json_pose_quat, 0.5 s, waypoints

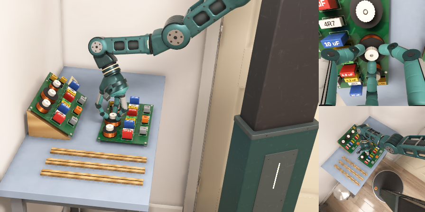R 259 394 51, 0 1 -100, 88 48 1, 29, tips 0 -23 152, 20 11 152, -20 12 152. Base. Camera -1089 795 949, 79 -33 -52, -35 -93 7
{"arm": {"position": [0.259, 0.394, 0.051], "rotation": [0.000, 0.510, 0.860, 0.004], "gripper": 0.029, "thumb": [0.000, -0.023, 0.152], "index": [0.020, 0.011, 0.152], "middle": [-0.020, 0.012, 0.152]}, "base": [0.000, 0.000, 0.000]}

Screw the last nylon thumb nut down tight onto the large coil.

{"arm": {"position": [0.257, 0.394, 0.052], "rotation": [0.002, -0.021, 1.000, 0.000], "gripper": 0.030, "thumb": [0.000, -0.022, 0.152], "index": [0.019, 0.011, 0.152], "middle": [-0.020, 0.012, 0.153]}}
